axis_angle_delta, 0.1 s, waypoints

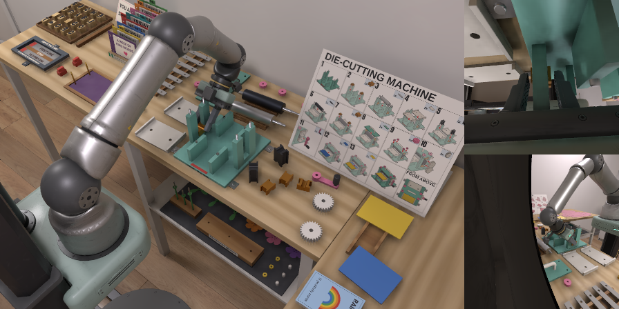R 498 79 49, -71 0 -70, 1 -100 -1, 33. Camera -168 -634 981, 50 45 -74, 63 -78 -5

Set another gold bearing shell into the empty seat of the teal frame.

position: 2.8 -0.3 3.0
